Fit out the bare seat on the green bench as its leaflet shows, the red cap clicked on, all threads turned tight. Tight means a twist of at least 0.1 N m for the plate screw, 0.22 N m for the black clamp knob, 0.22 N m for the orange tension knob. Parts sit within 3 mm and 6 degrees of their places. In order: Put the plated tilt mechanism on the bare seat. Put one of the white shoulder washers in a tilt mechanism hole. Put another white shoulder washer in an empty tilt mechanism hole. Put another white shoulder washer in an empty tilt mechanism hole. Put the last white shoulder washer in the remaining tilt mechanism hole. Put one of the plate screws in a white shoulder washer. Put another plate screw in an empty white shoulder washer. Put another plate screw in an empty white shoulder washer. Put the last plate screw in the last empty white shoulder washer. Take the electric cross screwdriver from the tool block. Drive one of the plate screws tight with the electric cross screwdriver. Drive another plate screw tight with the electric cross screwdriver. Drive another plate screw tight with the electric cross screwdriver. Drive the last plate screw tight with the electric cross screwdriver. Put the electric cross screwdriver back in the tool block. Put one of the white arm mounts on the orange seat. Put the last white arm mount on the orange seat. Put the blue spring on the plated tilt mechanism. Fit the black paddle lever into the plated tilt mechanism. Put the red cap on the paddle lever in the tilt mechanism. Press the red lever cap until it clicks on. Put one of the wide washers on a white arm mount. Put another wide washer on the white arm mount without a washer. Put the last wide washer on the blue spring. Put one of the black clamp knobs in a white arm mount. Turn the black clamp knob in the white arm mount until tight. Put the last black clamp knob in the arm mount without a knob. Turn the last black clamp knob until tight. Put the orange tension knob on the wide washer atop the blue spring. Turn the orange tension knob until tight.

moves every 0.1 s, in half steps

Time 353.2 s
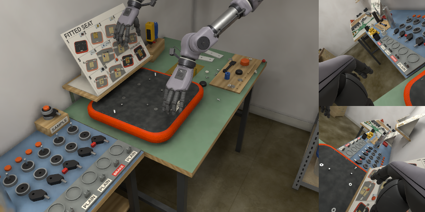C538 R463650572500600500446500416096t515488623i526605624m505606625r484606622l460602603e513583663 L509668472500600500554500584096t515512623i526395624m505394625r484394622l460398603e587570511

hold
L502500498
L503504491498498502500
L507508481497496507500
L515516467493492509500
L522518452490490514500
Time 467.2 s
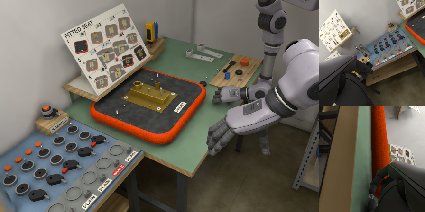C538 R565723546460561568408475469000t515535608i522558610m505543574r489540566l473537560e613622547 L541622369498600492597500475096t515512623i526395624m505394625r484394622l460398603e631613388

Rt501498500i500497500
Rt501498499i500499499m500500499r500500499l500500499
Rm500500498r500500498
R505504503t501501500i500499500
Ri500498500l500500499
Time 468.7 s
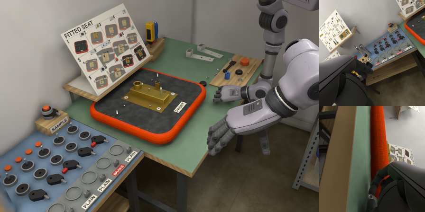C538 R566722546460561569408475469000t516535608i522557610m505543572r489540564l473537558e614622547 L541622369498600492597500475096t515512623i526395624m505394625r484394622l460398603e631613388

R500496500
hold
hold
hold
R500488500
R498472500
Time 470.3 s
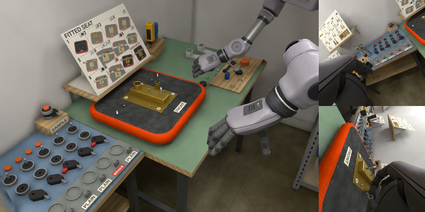C538 R535685547451578539423481440000t516535608i522557610m505543572r489540564l473537558e627601581 L541622369498600492597500475096t515512623i526395624m505394625r484394622l460398603e631613388

R421452503490472488500
R431460502492476489500
R439466500494480491500
R447472501497484492500
R458478503497488494500e492514491
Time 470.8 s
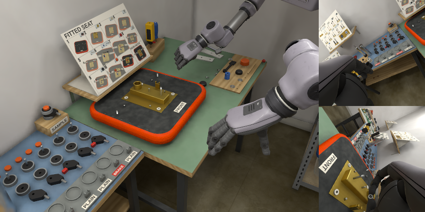C538 R517675547452585522436483425000t516535608i522557610m505543572r489540564l473537558e614601594 L541622369498600492597500475096t515512623i526395624m505394625r484394622l460398603e631613388

R466484502497490494500
R467486500499488494500
R465486500499488492500
R454480502498484490500
R428470504496476487500
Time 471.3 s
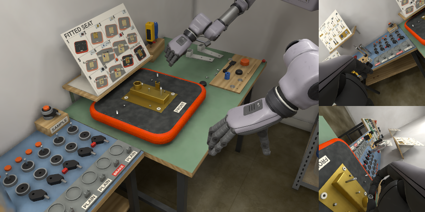C538 R507671547456589513445485418000t516535608i522557610m505543572r489540564l473537558e604601600 L541622369498600492597500475096t515512623i526395624m505394625r484394622l460398603e631613388

R407464504495470483500
R403468503497470480500
R407474502497470480500
R419484502499474482500
R429492502499478484500
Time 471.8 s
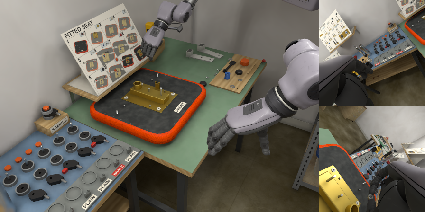C538 R483663548470595500468489406000t516535608i522557610m505543572r489540564l473537558e561584617 L541622369498600492597500475096t515512623i526395624m505394625r484394622l460398603e631613388

R451506500498484488500
R471514499499490492500
R489512498
hold
hold
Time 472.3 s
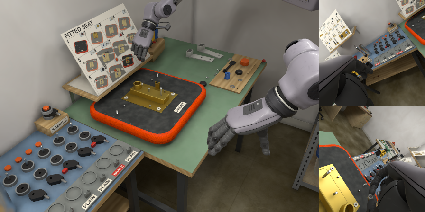C538 R475665548476597497475490404000t516535608i522557610m505543572r489540564l473537558e554588613 L541622369498600491597500475096t515512623i526395624m505394625r484394622l460398603e631613388

R500500500
B501500501
B505500509
B512500523
B519500538
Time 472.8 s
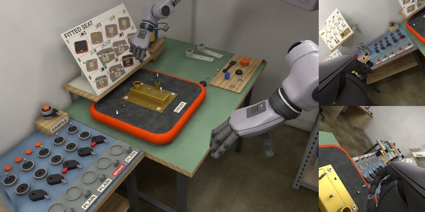C538 R472665543476597496477490403000t516535608i522557610m505543572r489540564l473537558e549588610 L543623366498600492597500478096t515512623i526395624m505394625r484394622l460398603e633613388

B526500551
B532500562
B536501569
B539501573
B538501573
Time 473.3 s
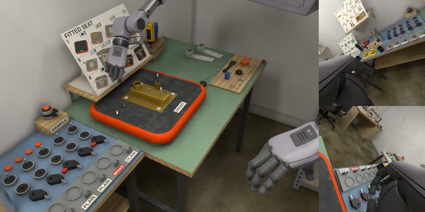C538 R450665501477597491500490400000t516535608i522557610m505543572r489540564l473537558e509588584 L559622345500600491600500501096t515512623i526395624m505394625r484394622l460398603e642613387

B537501571
B534501566
B531500560
B525500549
B518500535
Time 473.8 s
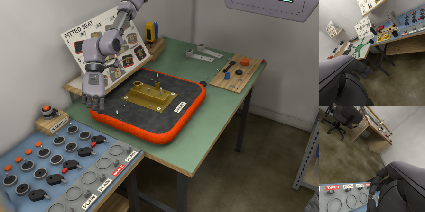C538 R438665454480597486523490403000t516535608i522557610m505543572r489540564l473537558e477588550 L581622329502600491597500524096t515512623i526395624m505394625r484394622l460398603e652613389

B511500522
hold
hold
R504508524503492495500 B500500500
R506518544505484491500
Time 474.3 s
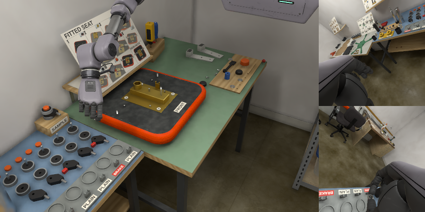C538 R438666449482597485529491405000t516535608i522557610m505543572r489540564l473537558e471586544 L585622327502600492596500528096t515512623i526395624m505394625r484394622l460398603e653613389

R507526566508478488500
R510532583511472484500
R513534589513468483500
R513534589515468483500
R516538593517468483500
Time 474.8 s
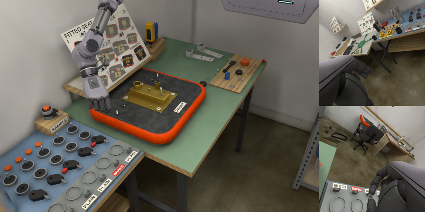C538 R442674470497600493551495414000t516535608i522557610m505543572r489540564l473537558e464576543 L585622327502600492596500528096t515512623i526395624m505394625r484394622l460398603e653613389

R516538591517468483500
R516538591518468485500
R516540593520466486500
R516540593520468488500
R518542590520468488500
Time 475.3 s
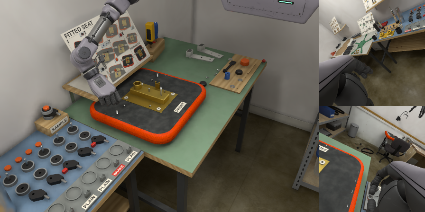C538 R446685494510599509574499433000t516535608i522557610m505543572r489540564l473537558e470586542 L585622327502600492596500528096t515512623i526395624m505394625r484394622l460398603e653613389

R518542590523468490500
R518544590523468492500
R518544592523470494500
R517544588523470494500
R516542578522472496500
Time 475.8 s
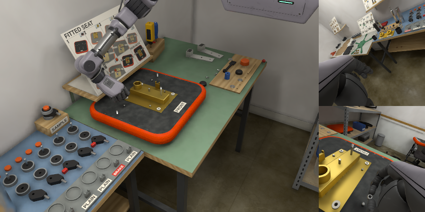C538 R451696519512595530590503456000t516535608i522557610m505543572r489540564l473537558e478600538 L585622327502600492596500528096t515512623i526395624m505394625r484394622l460398603e653613389

R516538566520476499500
R510530547514484500500
R507522527508490501500
R502512512
R501508508504496499500
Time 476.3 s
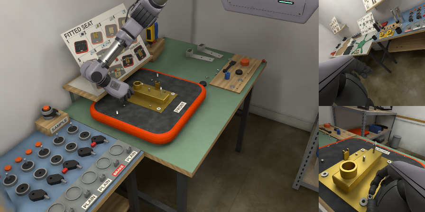C538 R453703531508591541595506468000t516535608i522557610m505543572r489540564l473537558e482607534 L585622327502600492596500528096t515512623i526395624m505394625r484394622l460398603e653613389

R501504504
hold
hold
hold
hold
R503506508
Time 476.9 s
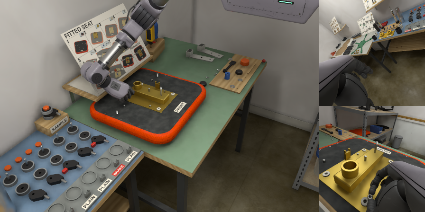C538 R453703531508590542595506470000t516535608i522557610m505543572r489540564l473537558e483607533 L585622327502600492596500528096t515512623i526395624m505394625r484394622l460398603e653613389

R506512513
R506514509
R501514504
R498512500
R500512498
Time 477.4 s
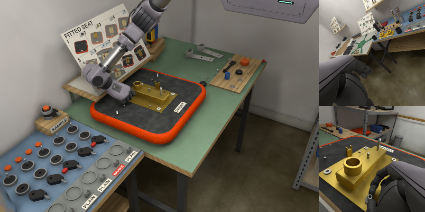C538 R454707533508590542595505470000t516535608i522557610m505543572r489540564l473537558e483610530 L585622327502600492596500528096t515512623i526395624m505394625r484394622l460398603e653613389

hold
hold
hold
hold
R500502500t500500499i500501500m500500501
Rt500497500i500504500m500500502r500500501l500500501
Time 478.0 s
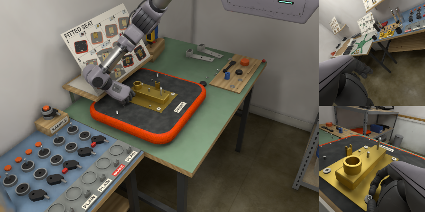C538 R454708533508590542595506470000t515535608i522556609m505543572r489540564l473537558e484610529 L585622327502600492596500528096t515512623i526395624m505394625r484394622l460398603e653613389

Rt500496500i500506500r500500502
Rt500496500m500500502
Rt500498500m500500501l500500501
hold
hold
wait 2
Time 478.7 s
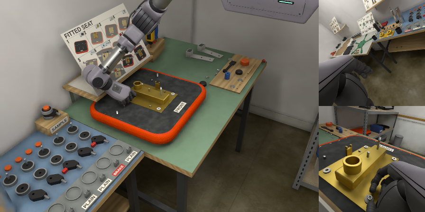C538 R454708533508590542595506470007t515530608i522562609m505543574r489540566l473537560e484611529 L585622327502600492596500528096t515512623i526395624m505394625r484394622l460398603e653613389

R500482498
R498464490498500500500
R493448471492500499500
R489442447485500496500
R484440432483500495500
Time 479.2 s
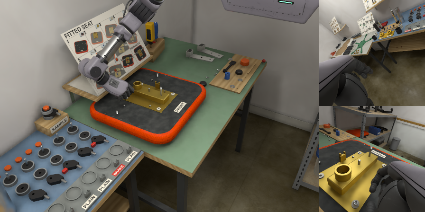C538 R453696525509593536595503470007t515530608i522562609m505543574r489540566l473537560e481603537 L585622327502600492596500528096t515512623i526395624m505394625r484394622l460398603e653613389

R485442427481500495500
R486448431481502495500
R487458439485502495500
R490470453487502496500
R494482466491500497500
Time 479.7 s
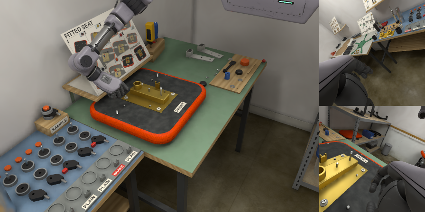C538 R449685509512597523595496469007t515530608i522562609m505543574r489540566l473537560e473594539 L585622326502600492596500528096t515512623i526395624m505394625r484394622l460398603e653613389

R497492482495500497500
hold
hold
R500500502
hold
B495499493
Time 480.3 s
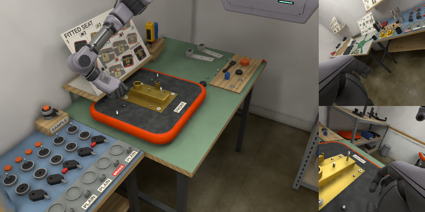C538 R449685507513597522595494469007t515530608i522562609m505543574r489540566l473537560e473595538 L585622327502600492596500528096t515512623i526395624m505394625r484394622l460398603e653613389

B487497479
B477494464
B468493451
B460492441
B455491432
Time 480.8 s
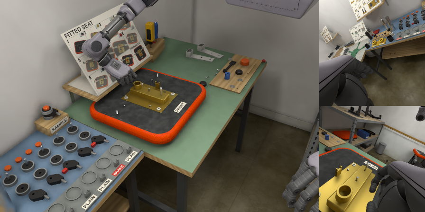C538 R460685537516597519590494456007t515530608i522562609m505543574r489540566l473537560e488595565 L569622339501600491599500514096t515512623i526395624m505394625r484394622l460398603e646613392

B452490428
B451490425
B453491428
B456492433
B460492440
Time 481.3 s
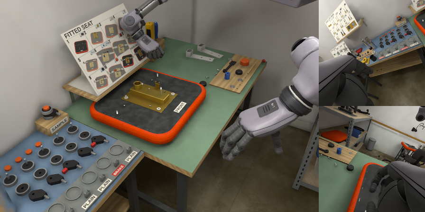C538 R494685591520597514575494434007t515530608i522562609m505543574r489540566l473537560e528595609 L546622371499600491599500487096t515512623i526395624m505394625r484394622l460398603e633613401

B466493449
B475494461
B485496476
hold
hold
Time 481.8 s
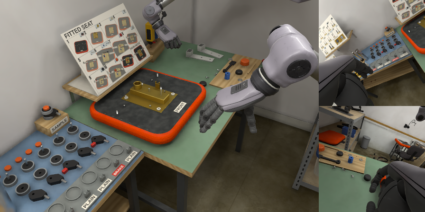C538 R514685612522597512566494425007t515530608i522562609m505543574r489540566l473537560e550594626 L538622387498600492597500475096t515512623i526395624m505394625r484394622l460398603e628613406

hold
hold
hold
hold
hold
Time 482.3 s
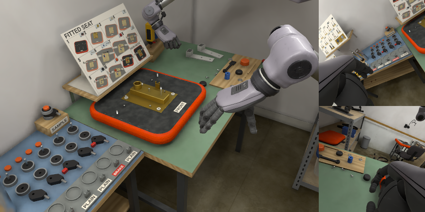C538 R513685611522597512566494425007t515530608i522562609m505543574r489540566l473537560e549595626 L538622386498600492597500475096t515512623i526395624m505394625r484394622l460398603e629613406

R522508496498500500500t500499500i500501500
R548520494494500501500
R574532491492500503500
R587538489490500504500
R597540487489500504500
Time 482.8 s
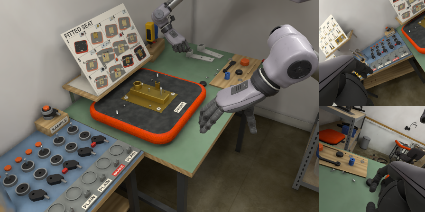C538 R527691609520598507566492426009t515529608i522563609m505543574r489540566l473537560e557592629 L538622387498600492597500475096t515512623i526395624m505394625r484394622l460398603e629613406

R599542485489500504500
R599542487490500504500
R601544487488500502500
R599544487488500502500
R595544488490500504500
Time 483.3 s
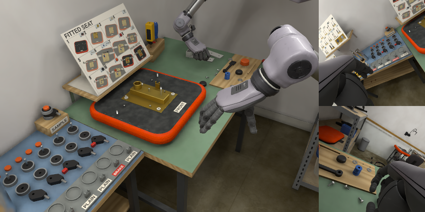C538 R554703605517598497567486427009t515529608i522563609m505543574r489540566l473537560e574595629 L538622387498600492597500475096t515512623i526395624m505394625r484394622l460398603e629613406

R583540488492500503500
R573538489492500501500
R548528494494500501500
R528518495
R512510500
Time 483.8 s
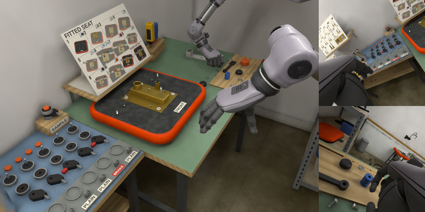C538 R570711602515598491567483428009t515529608i522563609m505543574r489540566l473537560e585599624 L538622387498600492597500475096t515512623i526395624m505394625r484394622l460398603e629613406

R506508499
R502504500
hold
hold
R500500500498500500500
Rt500502500i500499500
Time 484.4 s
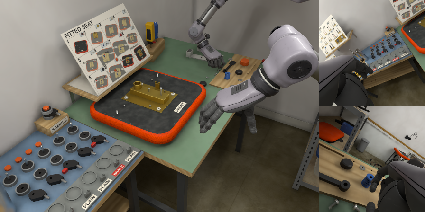C538 R571712602515598491567483428009t515529608i522563609m505543574r489540566l473537560e586600623 L538622387498600492597500475096t515512623i526395624m505394625r484394622l460398603e629613406

R500506502500508500500m500500499r500500499l500500499
R501512506500516500500t500501500m500501500r500500499l500500499
R503516506500520500500m500500501r500501500l500501500
R503518506500522502500m500500501r500500501l500500501
R505520505500522502500
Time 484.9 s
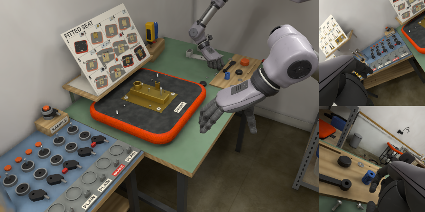C538 R571715603513598489556483419007t515531608i522562609m505544575r489540566l473538559e585601623 L538622387498600492597500475096t515512623i526395624m505394625r484394622l460398603e629613406

R505518507500522500500
R505520505500522500500
R503522506498520500500
R501524504498514500500
R500524502500506500500
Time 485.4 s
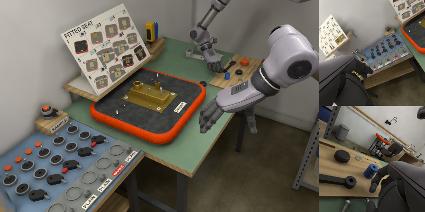C538 R572721604511598486541482410007t515531608i522562609m505544575r489540567l473538560e584605620 L538622387498600492597500475096t515512623i526395624m505394625r484394622l460398603e629613406

R500516500
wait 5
R500502500
hold
hold
Rt500501500i500499501
Rt500505500i499496501
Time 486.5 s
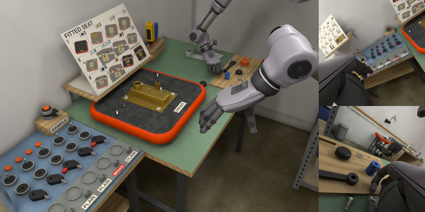C538 R572723604511598486540482410006t515531608i522562609m505544575r489540567l473538560e583607618 L538622387498600492597500475096t515512623i526395624m505394625r484394622l460398603e629613406

hold
Ri499495500
Rt500503500i499495500
Ri499495500
Rt500503500i499496501
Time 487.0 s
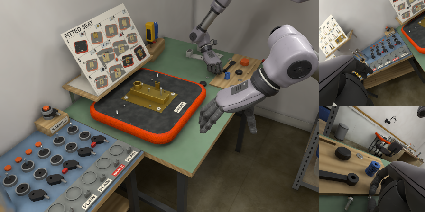C538 R572723604511598486540482410000t515536609i522556609m505544575r489540567l473538560e583607618 L538622387498600492597500475096t515512623i526395624m505394625r484394622l460398603e629613406

Rt500500499i500499500m500500499r500500499
Rt501501498i500499499m500500497r500500497l500500498
hold
Rt501503499i500498500m500500497r500500497l500500497
Rm500500497r500500497
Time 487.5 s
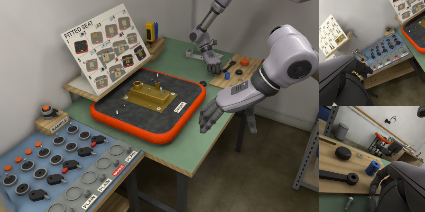C538 R572723604511598486540483410000t516536608i522556609m505544571r489540563l473538557e583607618 L538622387498600492597500475096t515512623i526395624m505394625r484394622l460398603e629613406

Rm500500497r500501498l500500498
Rt500503499r500501498l500501498
R498502500498500498500
R496502503493500495500
R494502503
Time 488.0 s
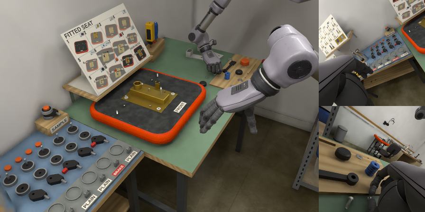C538 R572723605513598483540479411000t515536608i522556609m505544569r488541561l473538555e581608617 L538622387498600492597500475096t515512623i526395624m505394625r484394622l460398603e629613406

R492502503
R494504503
R492506503
R492506503
R492506503
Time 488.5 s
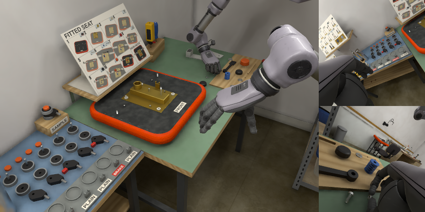C538 R570724606513598483540479411000t515537608i522556610m505544569r488541561l473538555e579609616 L538622387498600492597500475096t515512623i526395624m505394625r484394622l460398603e629613406

R494504503i500496498m500500499
hold
R496498503
R496494501
R498488500
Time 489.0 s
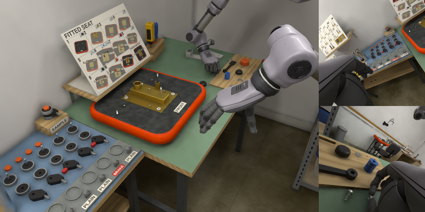C538 R569723606513598483540479411000t515536608i522555609m505544568r488541561l473538555e579609616 L538622387498600492597500475096t515512623i526395624m505394625r484394622l460398603e629613406

R500482498500502500500
R495476495500508500500
R486472490500514500500
R475470482502522502500
R467472473502530502500
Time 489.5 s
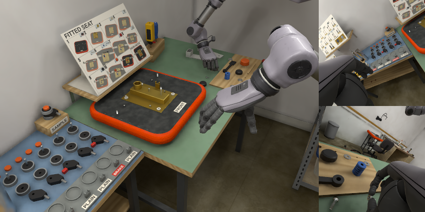C538 R565716603511598483528481406000t515536608i522555609m505544568r488541561l473538555e581602623 L538622387498600492597500475096t515512623i526395624m505394625r484394622l460398603e629613406

R462472468502536502500
R460474466502538502500
R457476465502538502500
R457478465502538502500
R457480465502538502500
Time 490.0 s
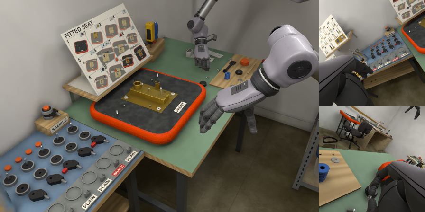C538 R554710594504599484495484401000t515536609i522555609m505544568r488541561l473538555e582593629 L538622387498600492597500475096t515512623i526395624m505394625r484394622l460398603e629613406

R458482467502538502500
R457482465502540502500
R457482465504540501500
R457484465504538501500
R460486466504536501500
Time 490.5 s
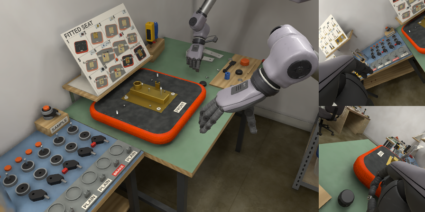C538 R542705585499599487460487409000t515536609i522555609m505544568r488541561l473538555e583589632 L538622387498600492597500475096t515512623i526395624m505394625r484394622l460398603e629613406

R462488468504534501500
R465490472502530500500
R467490471502530500500
R467490471504530501500
R466490469504530501500
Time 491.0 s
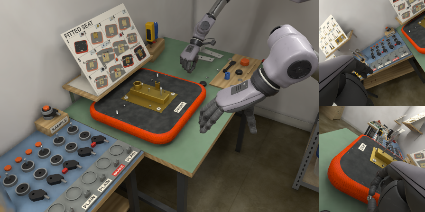C538 R533702577497599490436490424000t515536609i522555609m505544568r488541561l473538555e594594626 L538622387498600492597500475096t515512623i526395624m505394625r484394622l460398603e629613406

R462492470504532501500
R458492469504536501500
R459494464504538499500
R457496465504538499500
R453498465506540499500
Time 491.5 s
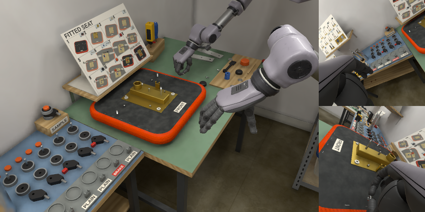C538 R521700569495600493415493449000t515536609i522555609m505544568r488541561l473538555e605606610 L538622387498600492597500475096t515512623i526395624m505394625r484394622l460398603e629613406

R455500465506540497500
R460506466504536497500
R465510472504530497500
R477514482502522498500
R486516488502514500500
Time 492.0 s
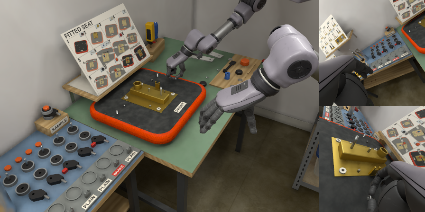C538 R513702562497600497404496474000t515536609i522555609m505544568r488541561l473538555e605616594 L538622387498600491597500475096t515512623i526395624m505394625r484394622l460398603e629613406

R493514495
R495508497500502500500
R498504498500502500500
hold
hold
